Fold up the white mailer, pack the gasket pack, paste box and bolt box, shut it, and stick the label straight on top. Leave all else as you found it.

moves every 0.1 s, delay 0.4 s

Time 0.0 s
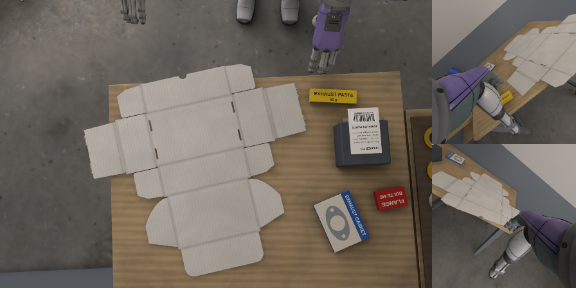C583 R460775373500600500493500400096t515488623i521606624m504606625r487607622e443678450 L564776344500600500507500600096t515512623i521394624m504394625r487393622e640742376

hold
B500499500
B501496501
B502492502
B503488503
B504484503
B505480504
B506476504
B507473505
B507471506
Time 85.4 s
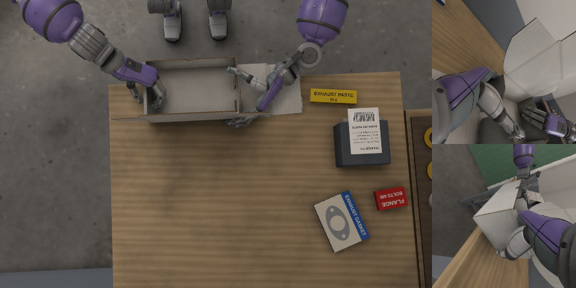C583 R461805317505581441600496504022t515528625i521565625m504565625r487565622e379764391 L513798317400506504502477597096t523520619i521388621m504388623r487387618e578774409

Rt500506498i500496499m500498499 L499504501i500505502m500502501
Rt500498500i500499500m500499500r500501500 Lt492490503i500504502m500502501
Rr500502499 Lt492489503i500505502m500502501
Rt500496501r500503499 Lt492491503r500499500
Lt492495501i500503501
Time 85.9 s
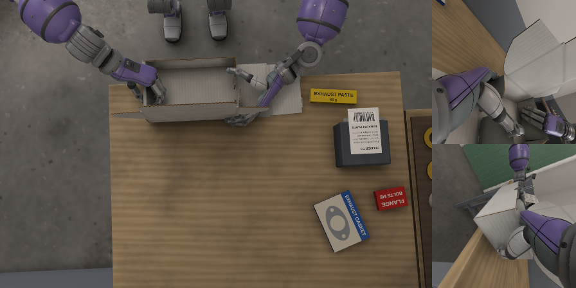C583 R461806317512581442599490506016t515532624i521564625m504564626r487562622e379764392 L513798317400506504502477597096t523515620i521393622m504391622r487388618e578774410

Rr500501500 Lt491498501i500501501
Ri501499500r500499500 Lt491500500i500500501
Rt500501500r500499500 Lt491501500i500499500m500499500
Rt500501500 Lt491501499
Rm501500499 Lt491501499r500499500
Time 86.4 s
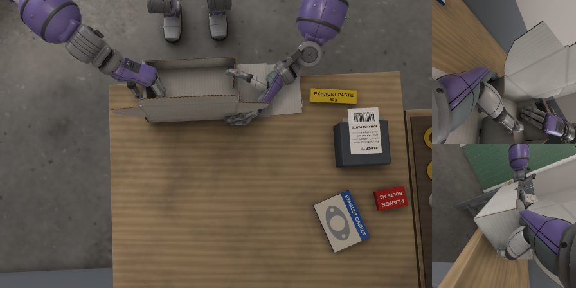C583 R461806317512581442599490506019t515530624i521564625m504564626r487565621e379764392 L513798317400506504502477597096t524511622i521395623m504392623r487387618e578774410

Rt500504500m500499500r500496500 Lt491502499m500499500
R499501499t500505500i499500500 Li500499500
R498500499499500501500m499500500r500495500 L499505501m500499500r500501500
R498498499t500501500i499499500m500499500r500499500
Rt501512496i500492498m501496499r501497499
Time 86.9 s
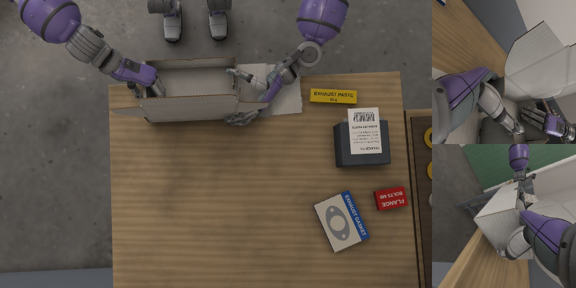C583 R461806317512581442599490506018t515531624i522564626m504564625r487564621e379764392 L513798317400506504502477597096t524515621i521392623m504392623r487386618e578774410

R499498498500500501500t503527488i500483494m501491496r501495498 Lt491500500r500499500
Rt505539478i499477490m501487494r501493497 Lt491500500
Rt504535480i499482492m500490495r500493498
Ri499482492m500490496 Lr500501500
hold
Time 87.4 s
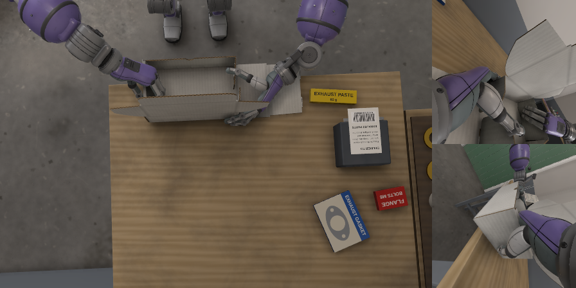C583 R461806317511580442599491506009t516537624i521560625m504561625r488561622e378763392 L513798317400506504502477597096t524517620i522390623m504391624r487387618e578774410

hold
R501501500500500499500r501493497
R500502500500500498500 Lr500499500
hold
R500502500500500498500
R501505500
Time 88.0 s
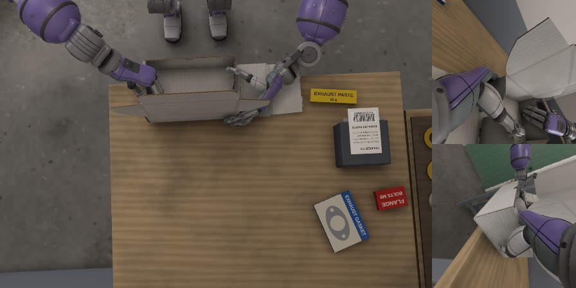C583 R461805317510581442600492506003t515539623i521557624m504559624r487559621e379763392 L513798317400506504502477597096t524518620i522390623m504391624r487387618e578774410

R500508501
R500508501
hold
hold
R500510501t503519492i499491497m500495498r500497499
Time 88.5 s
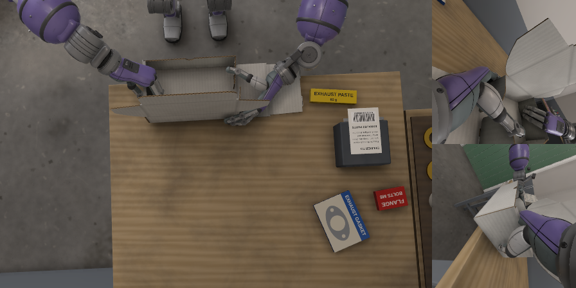C583 R461806317512580441599490506003t515539623i521557624m504558624r487559621e378763392 L513798317400506504502477597096t524518620i521390623m504391624r487386618e578774410

R501512501t500499500i500499500m500499500r500499500
R501514501i500501500m500501500r500501500
R500516501t500499500i500502500m500502500r500502500
R500517500t501500499i500503500m500503500r500503500
R499518500
Ri501500500m501500500r500501500
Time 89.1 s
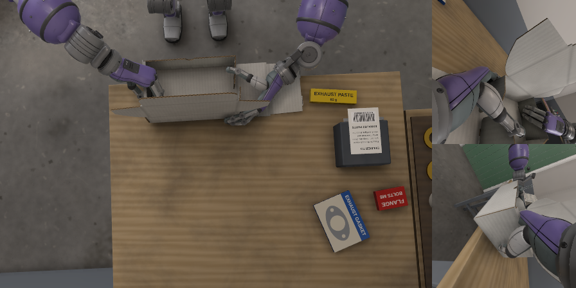C583 R461806317512581442599489506006t514537623i521557624m504558624r487560621e379764392 L513798317400506504502477597096t524518620i521390623m504391624r487386618e578774410

R498517499t502503499i500498500m500499500
Rt502504499
Rt503504499
Rt503505499
hold
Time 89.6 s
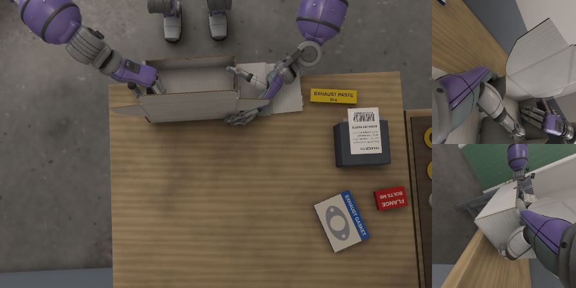C583 R462807317513582444599488505012t513533623i521559624m504561624r487563621e379764391 L513798318400506504502477597096t524518620i522390623m504391624r487386618e578774410

R498516499t502501499i500504500m500503500r500503500
R498511499497499503500t502498501i500506501m500504501
R498505499497499505500t503497501i500506501m500504501
R499499499496500505500t502496501i500504501m500503501
R499495499496500505500t499497500
R499495499t498497500 Lr500501500
Ri500501500
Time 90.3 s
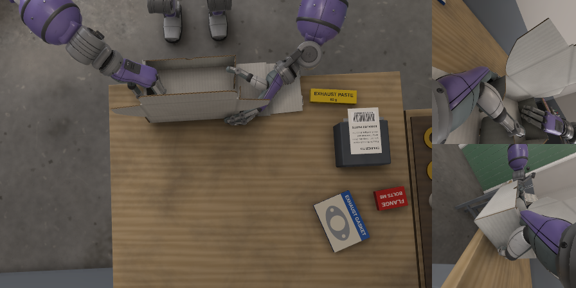C583 R461807317511582444599491506015t516533623i521562625m504563625r487565621e379764391 L513798318400506504502477597096t524518620i521390623m504391624r487386618e578774410

hold
Lr500499500
Rt500502500i500498500m500497500r500497500
R500501499500500498500t500504500i500496500m500495500r500495500
R499502499500499495500m500495500
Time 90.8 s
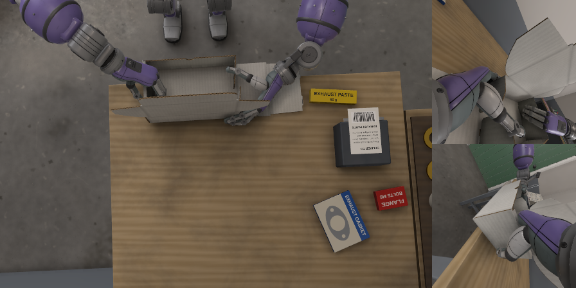C583 R461805317506581442600497506022t515528624i521565625m504565625r487565621e379764390 L513798317400506504502477597096t524518620i521391623m504391624r487387618e578774410

R498503498500499494500t500503501i500501500m501500500r500495500
R498503498501499494500t500503500i500502500r501500500
Rt500504500
R498503499500500499500t500505500
R498505499r500499500
R499508499500500501500t499500500m499499500
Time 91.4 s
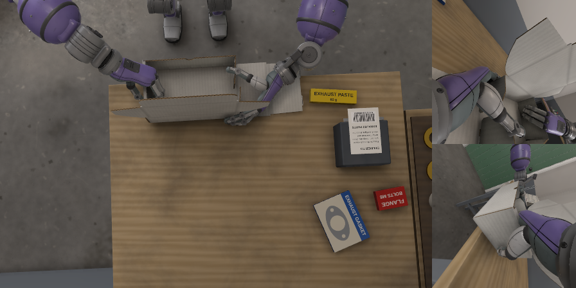C583 R461805316512580441599490507015t515532624i521563625m504562626r487561622e378763392 L513798317400506504502477597096t524518620i521390622m504391624r487386618e578774410

R499511500500500502500t501515494i500491497m500494498r500497499
R498513500500500502500t504530486i499482494m500490496r500494498
R498516500500500502500t506539478i499478491m501487494r500492497
R499518500500499502500r500493498
R499518500499499502500i499480491r501494498
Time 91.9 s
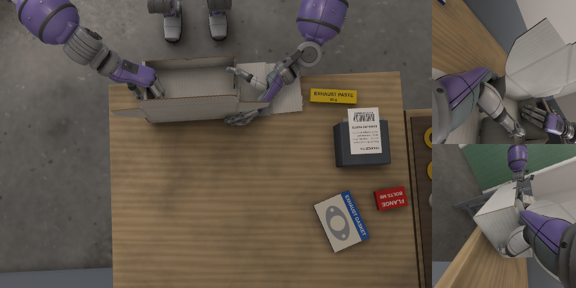C583 R461806316514580442599488507014t515535625i521564625m504563626r488563622e379763392 L513798317400506504502477597096t524518620i521390622m504391624r487386618e578774410

Rm500488495r501494498
hold
hold
R498512501
R499506501
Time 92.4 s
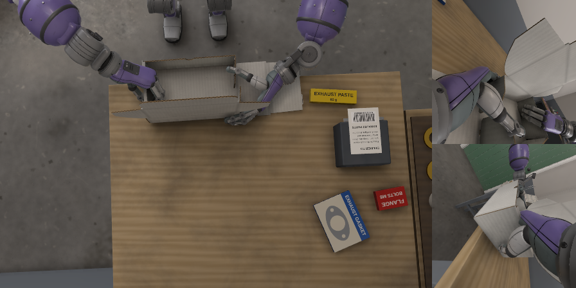C583 R461806316512581443599490507007t514538623i521560624m505561625r487561622e379763391 L513798318400506504502477597096t524518620i521390622m504391624r487386618e578774410

R499500500497499499500
R499495500 Lr500501500
R500494500 L500503499
Li500499499m500498499
hold
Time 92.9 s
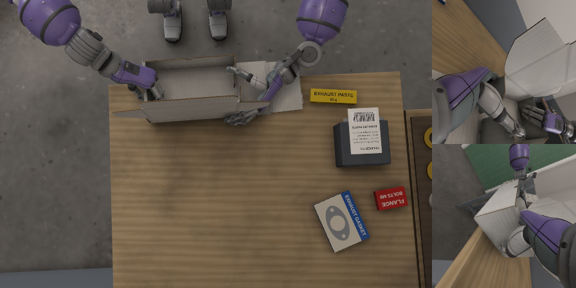C583 R461806316511582444599491507003t514539623i520557623m504559624r487560621e379763391 L513799318400506504502477597096t524518620i521391623m504391624r487386618e578774410

Lt491499500i500498498r500501501
Lt489498501i500498499
Lt487498501
R500501500 Lt486496501
R500504500 Lt485494501
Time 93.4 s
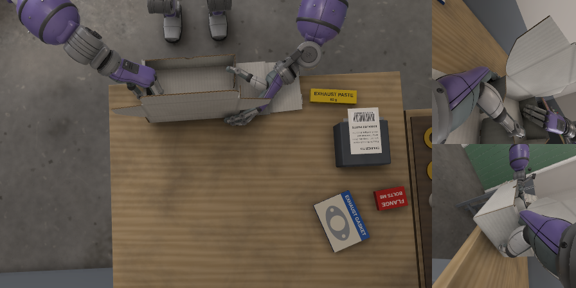C583 R461805316511581442599491507004t514539623i521557623m504558624r488560621e378763391 L513798318400506504502477597096t524519620i521391622m504389623r487387618e578774410

R500507500 Lt484492501
R500510501 Lt483492501
R501512501500500500500 Lt482493501
R501516501 Lt482493500
R500519501500499501500 Lt482493500
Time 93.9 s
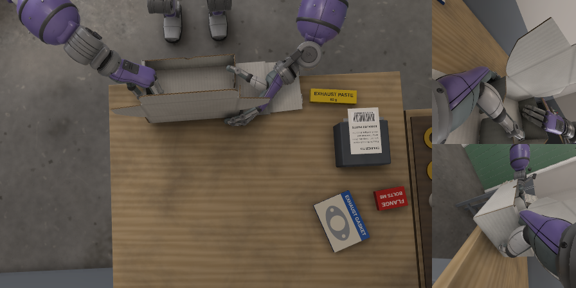C583 R460806316512580442599491507003t514539623i521557623m504558624r488560621e379763391 L513798317400506504502477597096t521520619i521389621m504389623r487388619e578774410

Lt481494499
R500519502 Lt481495499
Lt480496499
Lt479497499
Lt479497498
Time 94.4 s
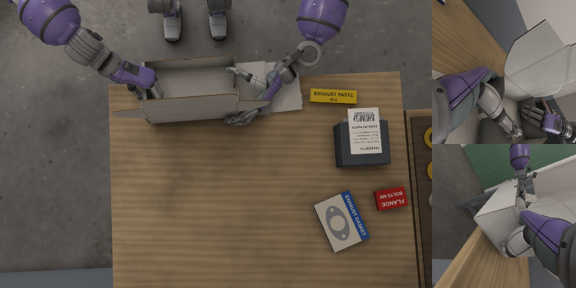C583 R461806316511581443599491506003t514539623i520557623m504558624r488560621e379763391 L513798318400506504502476597096t519516621i521389621m504389623r487388619e578774410

Lt478496498
R500517502 Lt478496498
R500512502 Lt478496498
R500506502497499500500 Lt477496498
R500501501497499499500
R500496501497499498500 Lt477498496i500498498m500497498r500498499
R500495501 L500506501t477499495i500496497m500495497r500496497
L500506502t478499495
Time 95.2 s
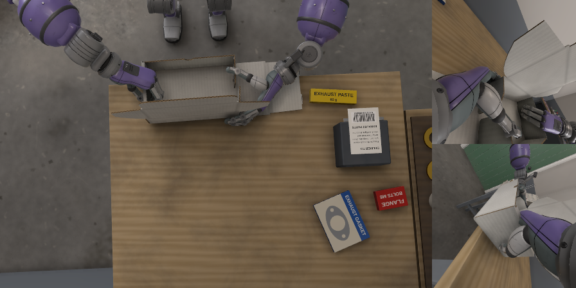C583 R461806316511582444599491506003t514539623i520557623m504558624r488560621e379763390 L513798317400506504502476597096t518518620i521389621m504389623r487388619e579774409

R500499499 L500506502
L500505501
Lt486497498
Lt489498499
Lt491498499
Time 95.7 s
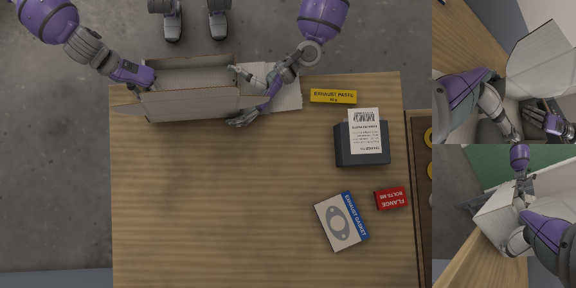C583 R461805316512580442599490507003t514539623i520557623m504558624r488560621e378763391 L513797318400506504502475597096t514523617i521385619m504384620r487384616e579773410

hold
Lt490498499
Lt495498499
Lt494498499
R500501499 L500502501t495498499
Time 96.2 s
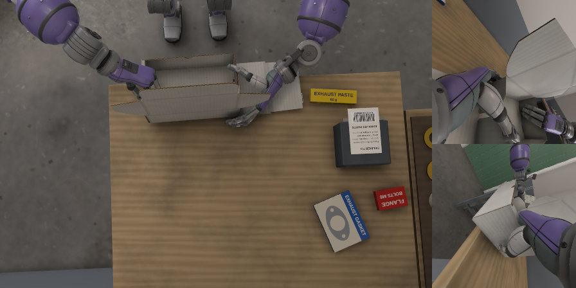C583 R461805316513580441599490508003t514539623i521557623m504558624r488560621e378763391 L513797318400507504502476597096t514523617i521385618m504384620r487384616e579774410

R501502497 L500500500t495498499
R501502496 L501500497500500500500t492499500
R500501496 L502500494501500500500t492499500
R500501496501501500500 L503500492502499500500t494500500
R500501495 L503500492502499500500t494500500
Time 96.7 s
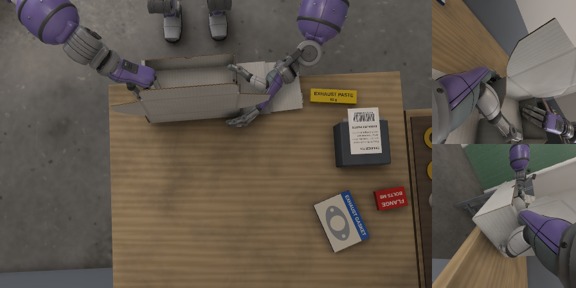C583 R461805316512580441599490508003t514539623i521557623m504559624r488560621e379763391 L513797318400507504502477597096t518522616i521385618m504384620r487384616e579774410

R501501495500501499500 L503500492503500501500t497500501
R500501496 L503499492503500501500
hold
R500501499 Lt501500500
L500500499t503500500
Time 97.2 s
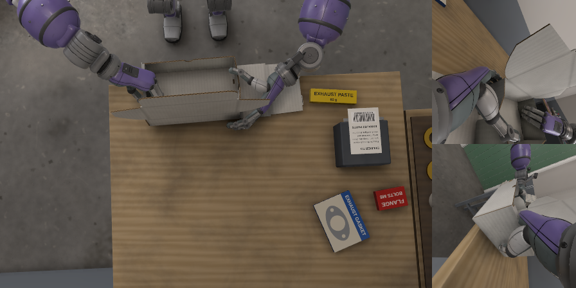C583 R461806313512581442599490507003t514539623i521557623m504559624r488560621e380763390 L514796315400506503501474596096t514522616i521385618m504384620r487384616e579772407

Lt502500500
L500500500
R500502499501501500500 L500501503499499500500t501500500
R500503499502501500500 L500502505
R500503498503500500500 L499503506499499500500
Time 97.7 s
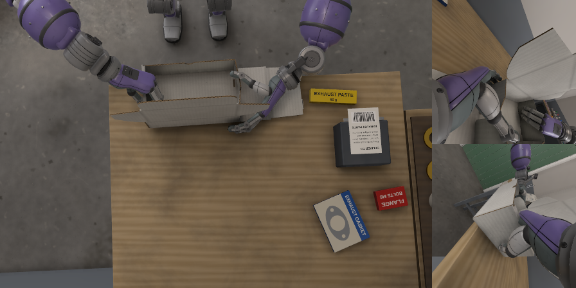C583 R461806313512581442599490506003t514539623i521557623m504559624r488560621e380763389 L515796313400506503502472596096t514522617i521385618m504384620r487384616e579772406

R500503498503500500500 L499502506499498500500
R500503499 L499501504t502501500
R500502500500500499500
Lt502501501
Rt505536479 Lt499500501
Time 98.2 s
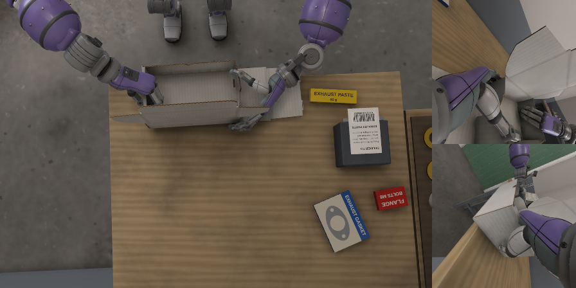C583 R461806312511583445599490505003t514539623i521557623m504559624r488560621e381763388 L514797315400506502500473596096t516522617i521385618m504384620r487384616e580773409

Lt498499500
Lr500501501
Lt498499500
Lt500501500
Lt499500500
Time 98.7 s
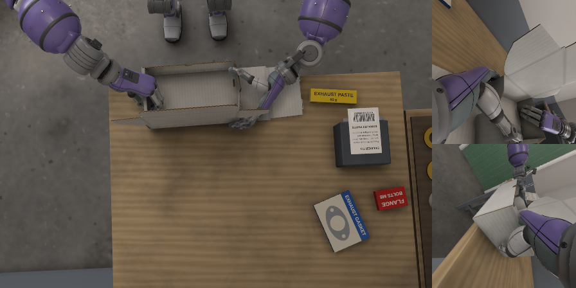C583 R461806312511584447599490505003t514539623i521557623m504559624r488560621e381763388 L514797316400506501499474596096t517523618i521385618m504384620r487383615e580773410

L500501501t499500500
hold
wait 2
Rt504529485i500487495m500492497
Rt503524488i500490496m500494497r500496499 Lt498500500
R500500500t503521491i500492497m500495498r500497499 Lr500502501
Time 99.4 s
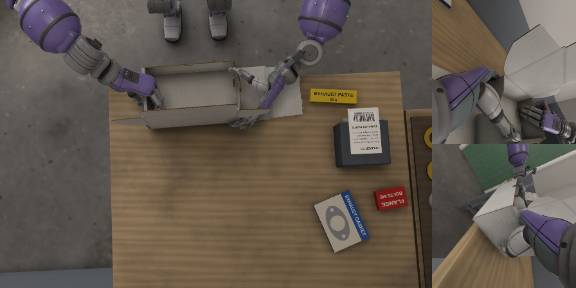C583 R461806312511584447599490505004t514539623i521557624m504559624r488560621e381763388 L514797316400506501499473596096t516522618i521385618m504384620r488383616e580773410

Rt502518492i499493497m501496498
R500499500t502516494i499494498
Rt501515494i499495498m500496498r501497499
Rt501514495m500497499r501498499 Lt498499500
Rt501514495
Rt501513495i500496499 Lr499501500
Rr500499500
hold
Rt501512496
Rt501513496r500498499 Lt498500500
hold
Ri500495498
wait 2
R501498500t501507498i500497499m500498499r500499500
R501497500t499500500i499500500m500499500r500500501
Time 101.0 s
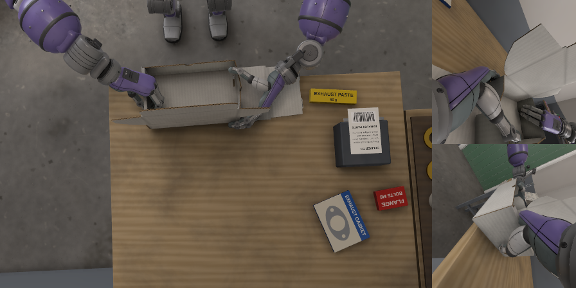C583 R461806312511583446599490505005t514539624i521558624m504560625r488561621e381763388 L514797316400506501499473596096t515522617i521385618m504384620r488383616e580773410

R501497500t500499500i500501500m500501500r500501500 Lt498499500
Rt500499500i500502500m500502500r500502500
Rt500499499i500503500m500503500r500503499
Ri500502500 Lt497500500r499502501
Rt500500499i500501500 Li499500501
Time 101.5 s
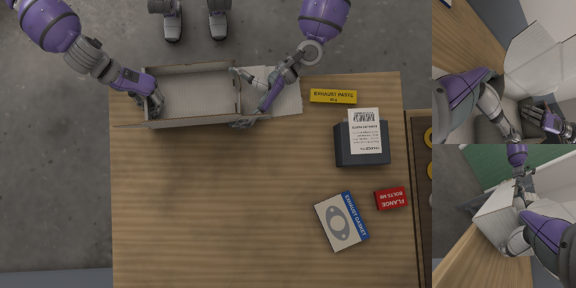C583 R461805312512583446599490505008t514536624i521559624m504560625r488562622e381763388 L514797316400506500499473596096t515522617i521384618m504384620r487383616e580773410

Rr500499500
Rr500498500
Rm500500499 L500502500i500502501r500501501
Rt500501500 L500504500t499497502i500505502m500503502r501500500
L499504501t500495502i500507503m500502500r501501500
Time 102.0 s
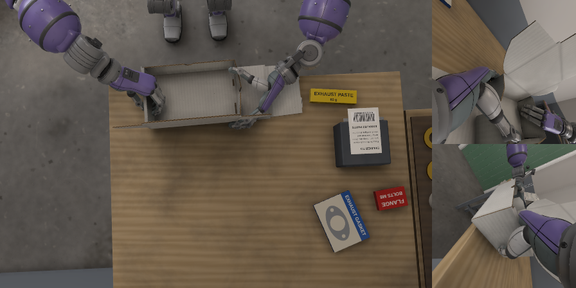C583 R461805312512583446599490505013t514534624i521562624m504563625r488565621e381763388 L514797316400506501499473596096t515522617i521383618m504384620r487384616e580773410

Ri500499500r500498500 L499503502t499486505i500511505m500504501r501502501
Rt500502500 Lt498478506i500515505m500506501r500503501
Ri500498500 Lt497478505i499514504
Ri500498499
Rm500498500 Lt495491502i499507503m500504502
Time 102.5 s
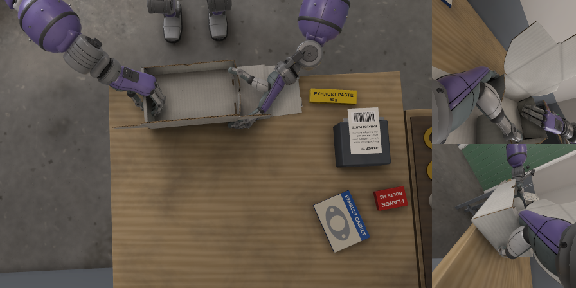C583 R461805312512583446599490505014t514534624i521562624m504564624r488563621e381763388 L514798316400506500499473596096t519520619i521387620m504386620r488384616e579773410

Rt500503499 Lt495497502m500504503r500499500
Lt496504500i500502502
Rt500504499 Lt498507500i500500501m500500502
Rt502501500i500501502m500502501 L500498500t499508499i501498500
R499500501498498500500t502500500i500500502r499500500 L500493500t499511497i500490495m500494497
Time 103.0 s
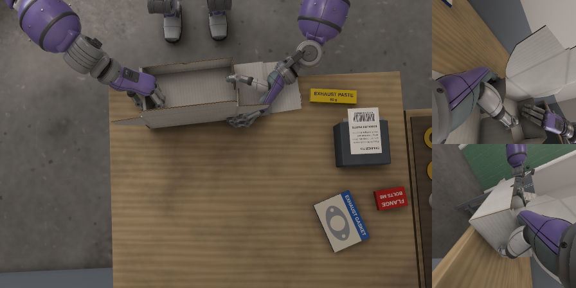C583 R461805312512583446599490505013t514533624i521561624m504562624r488563621e381763388 L514798316400506501499473596088t517499624i521400625m504393623r488387617e579773410

R498499502497495500500i500499501 L500490500i500492496m500497498
R497499502496494499500i500495500 L500493500498500499500t500508497i500490496m500496498r500499500
R498499501497496499500t501512497i499494498m500497499r501498499 L500498501496499499500t500509496i501490495m500495498r500498499
R499500501498498500500t503528489i499485494m500492497r501496499 L500500502495498500500t500509496i501488494m500494497
Rt505540479i499479490m500488495r501495498 L499501502496498500500i500490494
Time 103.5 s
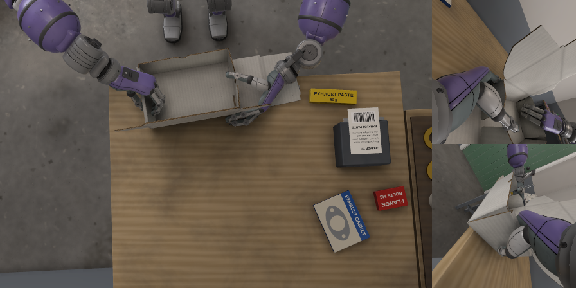C583 R461805313514582444599490509016t515532625i521562626m504564625r487563622e380763388 L514796316400506501499473596096t515512622i521395624m504390623r488385617e580773410

Rt505535480i499479490r500494498 L499501502496498500500t500503498i500492495
Ri498479490m500491496 L500501502496499500500
hold
Rr501494498
hold
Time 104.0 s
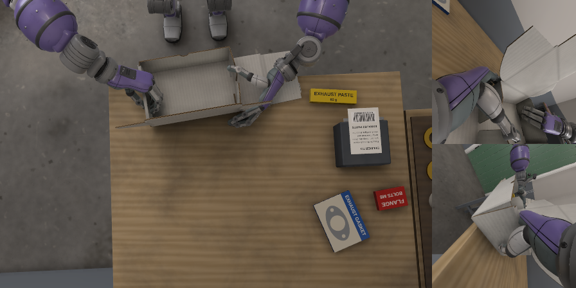C583 R460805313516580442599490513004t516540623i523557624m504560624r488562621e379762389 L514796317400507497496481598096t515522618i521386620m504384620r488384616e579775413

hold
L499496500t499501500
L499492500
R499500500500502500500 L500494497501501500500
R499500500500503499500 L501499494e502495491
R499501499500504499500 L500500493502502500500e501496489
R500500499500504500500 L500501493503503500500e499497489
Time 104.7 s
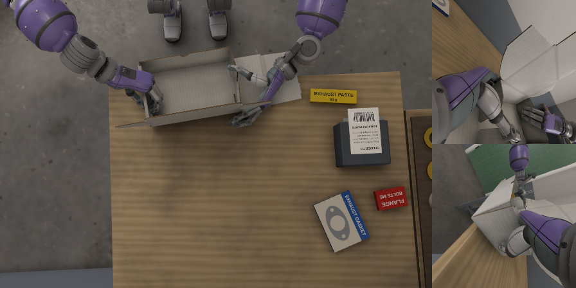C583 R460805313516580442599490513003t515540623i521557624m504560624r488561621e379762389 L514794317400507497496483598096t515522617i521385620m504384620r488383616e579775413

R500500499500504500500 L500501493503503500500e498498489
R499500499500504499500t504533482m501491496 L500500493502502500500e498498490
R499501500500504499500 L500501493502502500500e497498490
R500501500500504500500 L500501493502503500500e497498490
R500503500 Le498499493
